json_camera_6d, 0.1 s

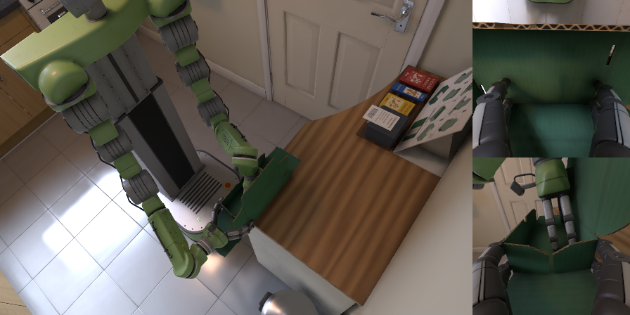R 0 206 1203, 65 -61 46, 76 51 -41, 123, tips 18 -70 146, 18 69 146, -18 70 146, -18 -70 146. L 95 144 1240, 27 58 77, 63 -71 31, 126, tips 18 74 147, 18 -73 148, -18 -74 147, -18 74 147. Base. Camera 1962, -14 -50 -85
{"right": {"position": [0.000, 0.206, 1.203], "rotation": [-0.014, -0.610, -0.792, 0.758, 0.510, -0.406], "gripper": 0.123, "thumb": [0.018, -0.070, 0.146], "index": [0.018, 0.069, 0.146], "middle": [-0.018, 0.070, 0.146], "ring": [-0.018, -0.070, 0.146]}, "left": {"position": [0.095, 0.144, 1.240], "rotation": [-0.725, -0.403, 0.559, 0.634, -0.707, 0.313], "gripper": 0.126, "thumb": [0.018, 0.074, 0.147], "index": [0.018, -0.073, 0.148], "middle": [-0.018, -0.074, 0.147], "ring": [-0.018, 0.074, 0.147]}, "base": [0.000, 0.000, 0.000]}

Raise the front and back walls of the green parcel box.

{"right": {"position": [0.002, 0.203, 1.204], "rotation": [-0.030, -0.616, -0.787, 0.761, 0.497, -0.417], "gripper": 0.108, "thumb": [0.018, -0.063, 0.148], "index": [0.018, 0.050, 0.150], "middle": [-0.018, 0.029, 0.151], "ring": [-0.018, -0.031, 0.151]}, "left": {"position": [0.097, 0.147, 1.250], "rotation": [-0.722, -0.404, 0.561, 0.629, -0.722, 0.289], "gripper": 0.115, "thumb": [0.018, 0.070, 0.148], "index": [0.018, -0.066, 0.150], "middle": [-0.018, -0.074, 0.147], "ring": [-0.018, 0.074, 0.147]}, "base": [0.000, 0.000, 0.000]}
